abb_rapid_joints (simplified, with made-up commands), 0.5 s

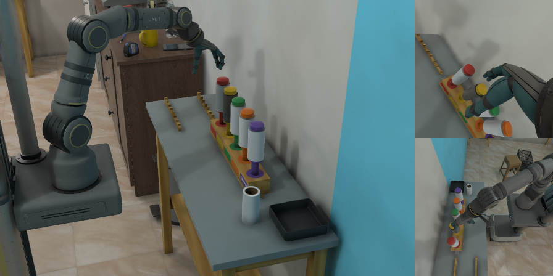R joints -35 16 -6 85 -9 43 18, 518 250 302, -1 0 -100, 96 28 -1, 80, tips 12 -7 104, 18 86 105, 3 86 105. Torso joints 534. Base. Camera 87 -1337 979, 23 84 -50, 96 -27 -1
MoveAbsJ [-34.6,16.2,-5.9,85.1,-8.7,43.4,17.7], v10, fine, tool0;
g_MoveTo 79.8;
Set_thumb [12.4,-6.8,104.2];
Set_index [17.9,85.5,105.0];
Set_middle [3.4,85.6,105.3];
Set_torso [534.4];
Set_base [0.0,0.0,0.0];

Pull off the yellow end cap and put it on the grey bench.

MoveAbsJ [-22.5,31.2,-1.6,66.3,2.5,45.4,-2.4], v200, fine, tool0;
g_MoveTo 79.5;
Set_thumb [12.6,-6.5,104.2];
Set_index [17.8,85.6,105.0];
Set_middle [3.4,85.8,104.8];
Set_base [0.0,0.1,0.0];
